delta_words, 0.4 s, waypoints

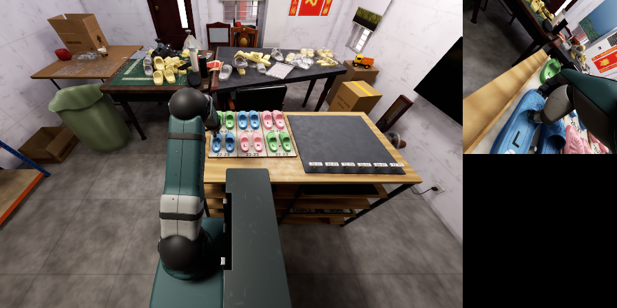R -91 701 728, 10 99 3, -7 -2 100, 32, tips 14 22 124, 21 69 125, 4 69 125. Base. Head -90 50. Camera 746, 0 77 64, 100 0 0

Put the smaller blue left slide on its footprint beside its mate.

R up 1 tipaway 0 close 1t500499499i500501500m500501500 B500500500
